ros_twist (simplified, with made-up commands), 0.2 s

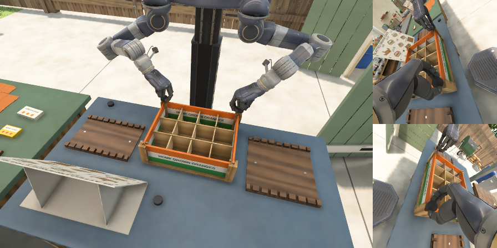R 328 -116 144, 0 1 -100, 26 97 1, 26, tips 16 26 124, 24 67 125, 6 66 125, -10 43 56, -22 41 51. L 327 233 153, 0 0 -100, -26 97 0, 25, tips 16 -25 124, 25 -65 125, 7 -66 125, -10 -43 56, -22 -42 51. Base. Camera 1024 159 749, -67 -16 -73, -24 97 1

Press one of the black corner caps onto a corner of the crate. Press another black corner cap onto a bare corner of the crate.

right_twist: {linear: {x: -0.002, y: -0.002, z: -0.039}, angular: {x: 0.00, y: 0.00, z: 0.00}}
right_gripper: {position: 0.010}
right_thumb: {thumb_x: 0.000, thumb_y: 0.000, thumb_z: 0.000}
right_index: {index_x: 0.000, index_y: 0.000, index_z: 0.000}
right_middle: {middle_x: 0.000, middle_y: 0.000, middle_z: 0.000}
right_ring: {ring_x: 0.000, ring_y: 0.000, ring_z: 0.000}
right_little: {little_x: 0.000, little_y: 0.000, little_z: 0.000}
left_twist: {linear: {x: 0.000, y: 0.000, z: 0.000}, angular: {x: 0.00, y: 0.00, z: 0.00}}
left_gripper: {position: 0.010}
left_thumb: {thumb_x: 0.000, thumb_y: 0.000, thumb_z: 0.000}
left_index: {index_x: 0.000, index_y: 0.000, index_z: 0.000}
left_middle: {middle_x: 0.000, middle_y: 0.000, middle_z: 0.000}
left_ring: {ring_x: 0.000, ring_y: 0.000, ring_z: 0.000}
left_little: {little_x: 0.000, little_y: 0.000, little_z: 0.000}
cmd_vel: {linear: {x: 0.000, y: 0.000}, angular: {z: 0.00}}
